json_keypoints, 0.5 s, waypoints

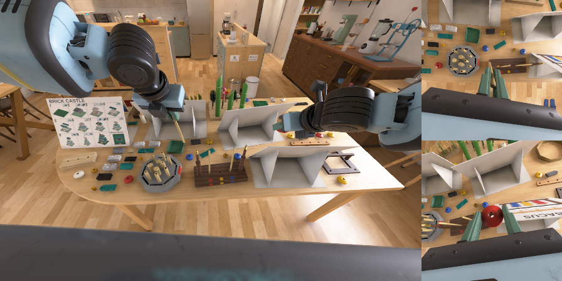R 496 -224 363, 67 10 -74, 15 -99 0, 42. L 462 135 416, 46 -5 -89, -8 -100 1, 7. Base. Head 3 45. Camera 112 3 672, 70 4 -71, 5 -100 0
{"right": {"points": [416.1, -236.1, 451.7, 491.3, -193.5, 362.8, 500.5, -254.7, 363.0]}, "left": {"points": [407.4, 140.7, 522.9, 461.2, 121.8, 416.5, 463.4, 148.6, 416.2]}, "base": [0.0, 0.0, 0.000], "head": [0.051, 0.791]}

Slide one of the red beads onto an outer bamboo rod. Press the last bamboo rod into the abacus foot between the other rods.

{"right": {"points": [415.7, -235.7, 451.4, 491.6, -198.0, 362.5, 499.4, -249.4, 362.6]}, "left": {"points": [459.9, -8.0, 487.8, 501.8, -17.6, 375.3, 501.0, 2.3, 375.0]}, "base": [-0.1, 0.2, 0.000], "head": [0.052, 0.788]}
